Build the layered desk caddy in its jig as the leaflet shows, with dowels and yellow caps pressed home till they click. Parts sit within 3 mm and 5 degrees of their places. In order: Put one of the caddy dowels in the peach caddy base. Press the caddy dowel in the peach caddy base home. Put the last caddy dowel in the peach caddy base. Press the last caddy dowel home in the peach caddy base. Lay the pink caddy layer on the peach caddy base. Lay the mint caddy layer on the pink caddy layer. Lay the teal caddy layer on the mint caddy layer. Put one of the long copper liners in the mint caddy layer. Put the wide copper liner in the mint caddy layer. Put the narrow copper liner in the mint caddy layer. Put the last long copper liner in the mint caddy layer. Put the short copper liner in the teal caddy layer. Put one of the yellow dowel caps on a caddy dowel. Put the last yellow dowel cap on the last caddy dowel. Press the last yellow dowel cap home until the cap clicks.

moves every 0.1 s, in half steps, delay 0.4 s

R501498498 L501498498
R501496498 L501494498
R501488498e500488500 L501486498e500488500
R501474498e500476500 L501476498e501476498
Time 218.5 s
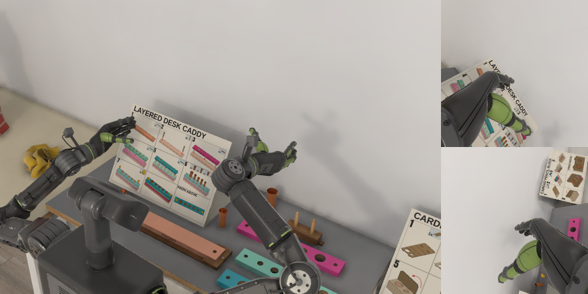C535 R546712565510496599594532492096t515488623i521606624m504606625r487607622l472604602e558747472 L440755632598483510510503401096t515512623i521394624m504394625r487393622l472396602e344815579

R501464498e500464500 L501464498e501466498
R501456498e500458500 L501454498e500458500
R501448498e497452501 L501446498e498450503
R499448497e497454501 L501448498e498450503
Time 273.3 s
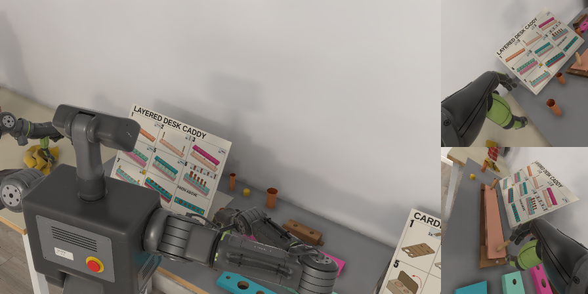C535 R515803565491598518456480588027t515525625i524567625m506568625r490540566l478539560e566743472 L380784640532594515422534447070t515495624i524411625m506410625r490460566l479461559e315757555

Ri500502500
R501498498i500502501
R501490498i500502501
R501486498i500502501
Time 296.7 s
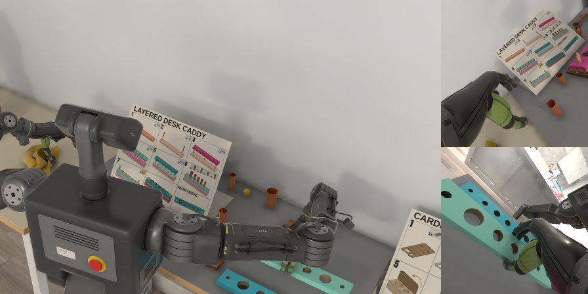C535 R566802547483599504444494418051t516514624i524580625m506580626r490541557l478542552e568743499 L380784640531594515422534447070t515495624i524411625m506410625r490460566l479461559e315757555

R471482523500550500500
R468486525500550500500
R463490530502550501500e502492480
R461494533502550501500
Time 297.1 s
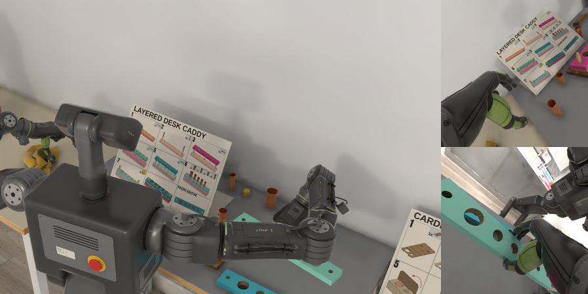C535 R559794553485599508423493437051t516514624i524580625m506580625r490542556l478542551e569741497 L380784640531594515422534447070t515495624i524411625m506410625r490460566l479461559e315757555

R457496536500550500500
R455498537500550500500
R452498537502550501500
R453498536503550499500
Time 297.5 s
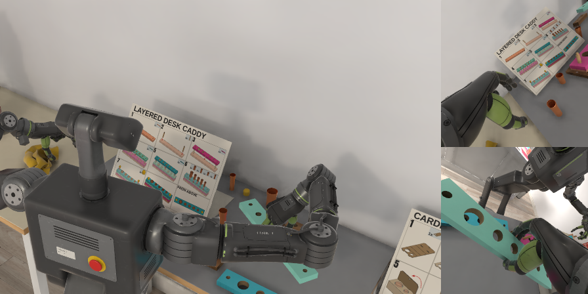C535 R553792559488599512407493465051t516514624i524580625m506580625r490542556l478542551e569740493 L381784640531594515422534447070t515495624i524411625m506410625r490460566l479461559e315757555

R452498533503550499500
R450498532502550501500
R450498532500550500500
R451500530501550498500t501530493m500485496r500501500
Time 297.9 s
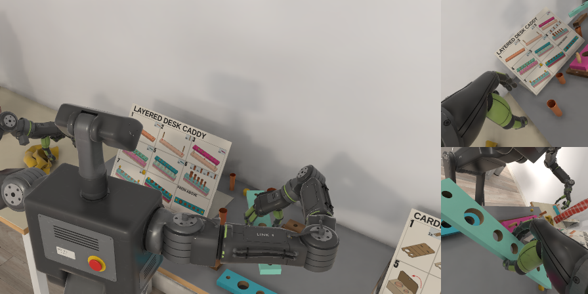C535 R543792568493599515400493502051t516514625i524580625m506580625r490542556l478542551e569740490 L380784640531594515422534447070t515495624i524411625m506410625r490460566l479461559e315757555

R450498529503550499500e501490503
R451498526503550499500
R451498523501550498500
R450498520501550498500
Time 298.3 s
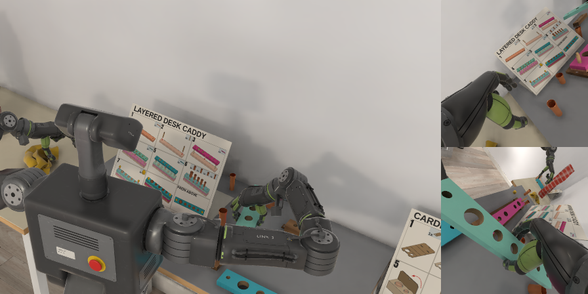C535 R532792576500599516408493539051t516514624i524580625m506580625r490542556l478542551e569740488 L380784640531594515422534447070t515495624i524411625m506410625r490460566l479461559e315757555

R450496520503550499500
R450496520502550501500
R451496518502552501500
R449496518500552500500
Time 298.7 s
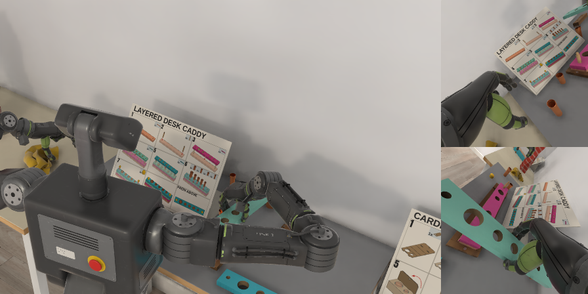C535 R522792582507599515429494571051t515514624i524580625m506580625r490543556l478542551e569739492 L380784640531594515422534447070t515495624i524411625m506410625r490460566l479461559e315757555

R447496517500552500500
R442496518503552499500
R436498517503550499500e454516621
R432498519500550500500e438514628
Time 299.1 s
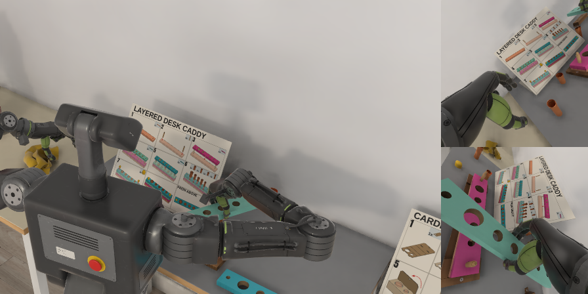C535 R510792587512599511465494593051t515514624i524580625m506580625r490543556l478542551e568741505 L380784640531594515422534447070t515495624i524411625m506410625r490460566l479461559e315757555

R433500518500550500500e424512625
R439502514501550498500
R450504511501548498500
R464504507500544500500e429496570
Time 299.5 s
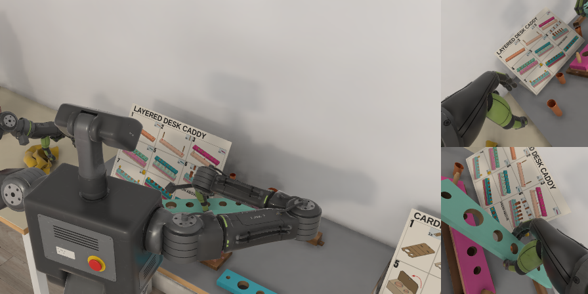C535 R498792590515599507497493600051t515514624i524580625m506580625r490543556l478542551e558745530 L380784640531594515422534447070t515495624i524411625m506410625r490460566l479461559e315757555

R475506504500538500500e442472555
R485504503500532500500e455472539
R492504502500526500500e467478527
R496510500500514500500e480486516
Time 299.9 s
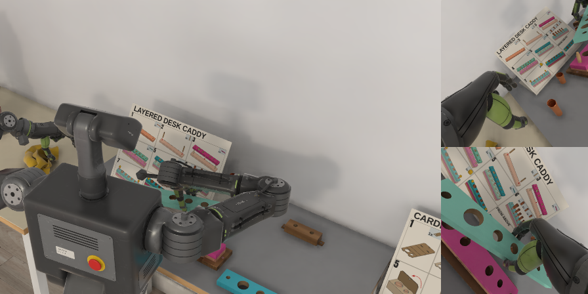C535 R485793594517599502534493594051t515514624i524580625m506580625r490543556l478542551e542747550 L380784641531594515422534447070t515495624i524411625m506410625r490460566l479461559e315757555

R497514498e488490509
Re493492505
R499500497500500500500
hold
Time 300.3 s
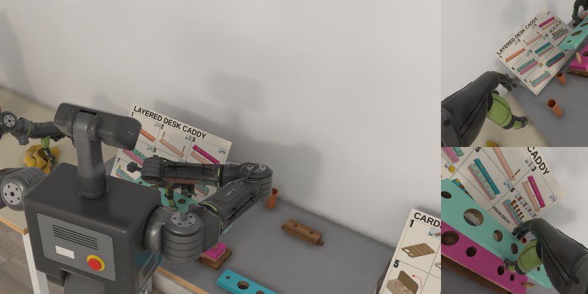C535 R482795595517599498554493584051t515514624i524580625m506580625r490543556l478542551e534742557 L380784641531594515422534447070t515495624i524411625m506410625r490460566l479461559e315757555

R501498498
hold
hold
R502498497
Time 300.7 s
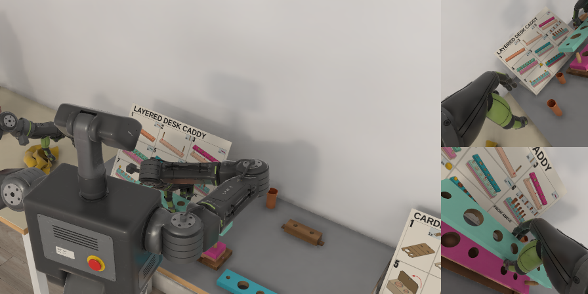C535 R481797595517598498554493584051t515514624i524580625m506580625r490543556l478542551e534741557 L380784640531594515422534447070t515495624i524411625m506410625r490460566l479461559e315757555

R503498495
hold
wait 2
R497496494e493490505
R492496489498500499500e489488508
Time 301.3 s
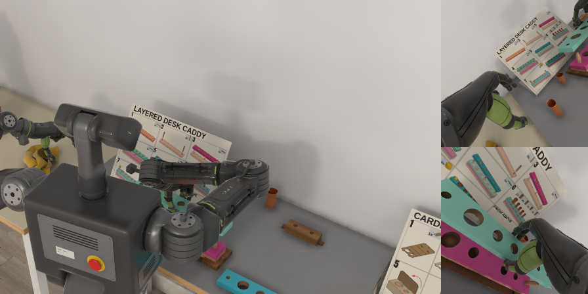C535 R482797595517599498554493584051t515514624i524580625m506580625r490543556l478542551e534741557 L380784641531594515422534447070t515495624i524411625m506410625r490460566l479461559e315757555

R487498482e483486511
R484500480e482484513
R486502481498500499500e480488512
R488504484e483488511
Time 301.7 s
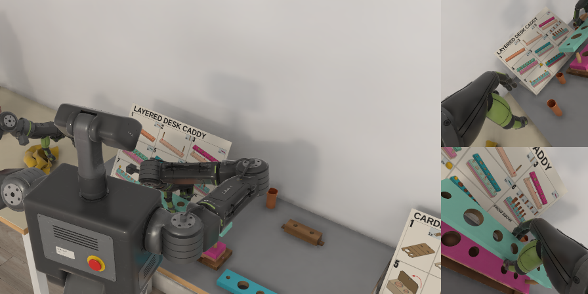C535 R481797594517598497554493584051t515514624i524580625m506580625r490543556l478542551e533740558 L380784640531594515422534447070t515495624i524411625m506410625r490460566l479461559e315757555

R494510490e486490508
R500514496498500499500e490496506
R501512498e493498505
R501512498
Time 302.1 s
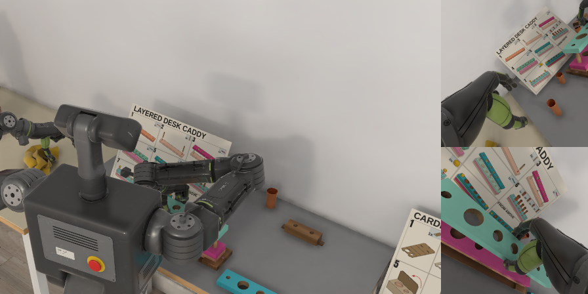C535 R477798590518598496554493584051t515514624i524580625m506580625r490543556l478542551e529737560 L380784640531594515422534447070t515495624i524411625m506410625r490460566l479461559e315757555

R502510497
R502510497
R502510497
R501510498
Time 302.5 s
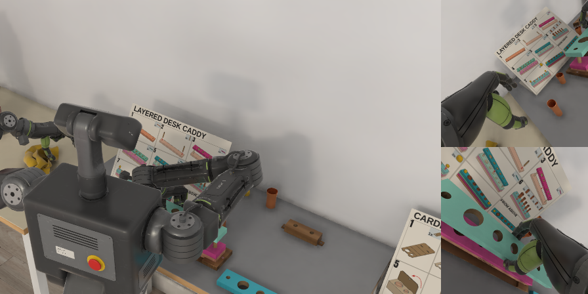C535 R477802590519598495554494584051t515514624i524580625m506580625r490543556l478542551e528737561 L380784641531594515422534447070t515495624i524411625m506410625r490460566l479461559e315757555

hold
hold
hold
hold
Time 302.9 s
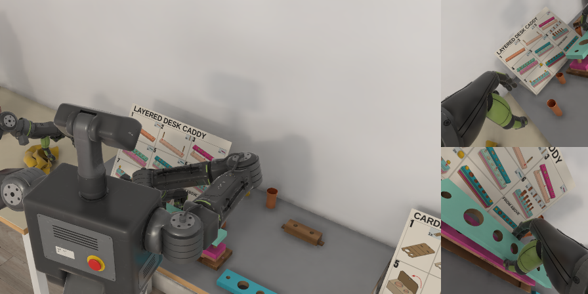C535 R477804590519598495554494584051t515514624i524580625m506580625r490543556l478542551e528738561 L380784640531594515422534447070t515495624i524411625m506410625r490460566l479461559e315757555

R502498497
R502502497
R501506498
R499508497502500501500
R500510496
R502510497
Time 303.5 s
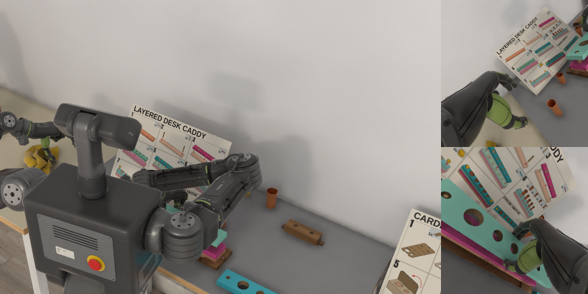C535 R477805590519598495554494584051t515514624i524580625m506580625r490543556l478542551e528739561 L380784640531594515422534447070t515495624i524411625m506410625r490460566l479461559e315757555

R501508498
R501508498
R499508497
R500508496
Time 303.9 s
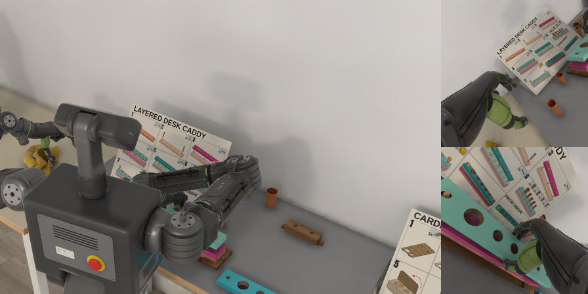C535 R477808590518598496554493584051t515514624i524580625m506580625r490543556l478542551e528740561 L380784641531594515422534447070t515495624i524411625m506410625r490460566l479461559e315757555

R502508497
R501508498
R501508498
R501508498
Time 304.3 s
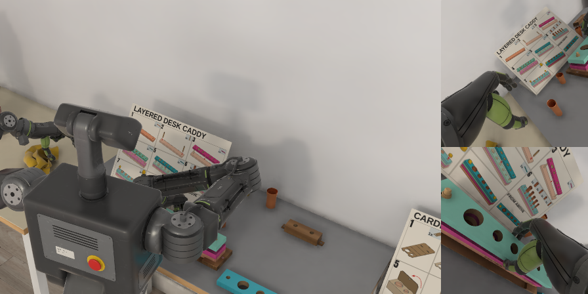C535 R477810590518598496554493584051t515514624i524580625m506580625r490543556l478542551e527742561 L380784641531594515422534447070t515495624i524411625m506410625r490460566l479461559e315757555

R501508498
hold
R500500496
hold
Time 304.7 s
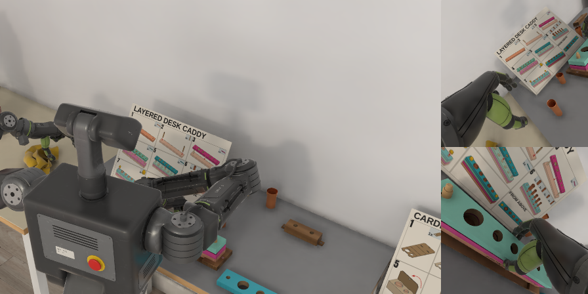C535 R477813590518598496554493584051t515514624i524580625m506580625r490543556l478542551e527744561 L380784641531594515422534447070t515495624i524411625m506410625r490460566l479461559e315757555

hold
R502500497501500498500t501516498i499493499m500492498
Rt500499500i500499500m500499500
Rt500498500i500502500m500502500
Rt500496500i500504500m500504500
Rt500490500i500510500m500510500r500499502l500499501
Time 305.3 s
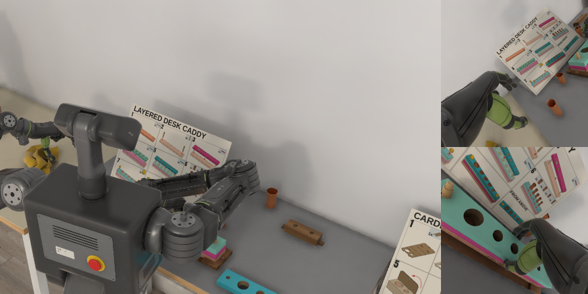C535 R477813590519598496554493584052t515513624i524580625m506580625r490543556l478542551e527744561 L380784641531594515422534447070t515495624i524411625m506410625r490460566l479461559e315757555

R501494498t500482499i500515500m500518500r500500504l501498505
R501480498t500487500i500513500m500513500r500499504l500499504e496486503
R501464498i500507500r500497504l501498504e499476502
R505446496r500498504l501499504e505468498
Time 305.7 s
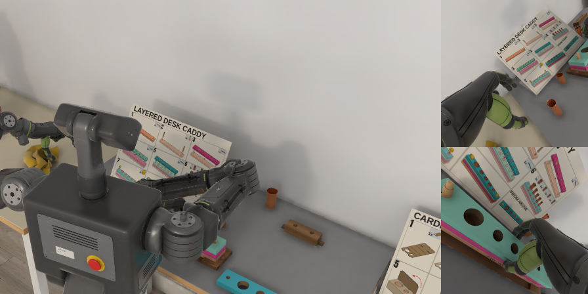C535 R477813590519598496554493584059t515510624i524583625m506584625r490543556l478542551e527744561 L380784641531594515422534447070t515495624i524411625m506410625r490460566l479461559e315757555

R512432491t500501500r500499505l501499504e517454494
R540432477501500503500e540444474
R569442463503500504500e568448451
R586464452502500505500r500500501e586466431
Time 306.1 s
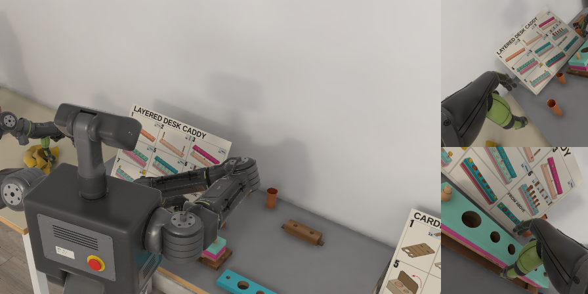C535 R477806590519598497554492584088t515495624i524598626m506598626r490540562l479539556e528739561 L380784641531594515422534447070t515495624i524411625m506410625r490460566l479461559e315757555

R594478449503500506500
R598494451503500504500
R597500458503498504500
R598498472503498504500
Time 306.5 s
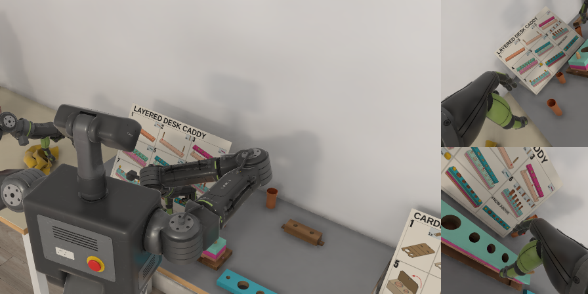C535 R490794583516599498554493584087t515496624i524598626m506598626r490540566l479539559e542729551 L380784640532594515422534447070t515495624i524411625m506410625r490460566l479461559e315757555

R602496481503500504500e564498364
R608498475504500505500e550504347
R610498463504500505500e535518334
R611498445503500504500e519526318
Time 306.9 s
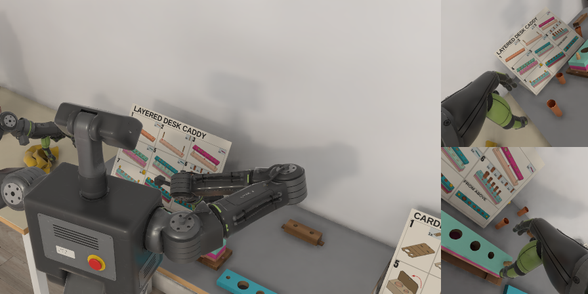C535 R511793575513599500554493584087t515496624i524598626m506598626r490540566l479539559e561729525 L380784640531594515422534447070t515495624i524411625m506410625r490460566l479461559e315757555

R609498428503500504500
R601498412503500504500
R590500399503500504500
R573504385503498504500
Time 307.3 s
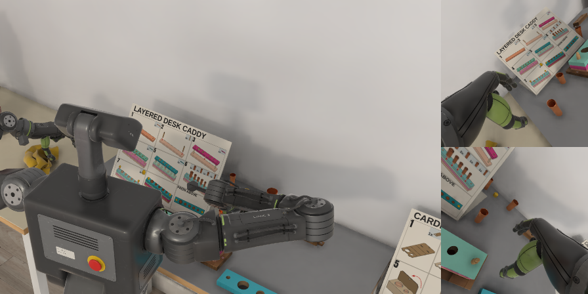C535 R532793569510599502554493584087t515496624i524598626m506598626r490540566l479539559e569732489 L380784640532594515422534447070t515495624i524411625m506410625r490460566l479461559e315757555

R556512374503498504500e382546334
R532530381503500504500e378532366
R510550396503500504500e387514403
R492562427
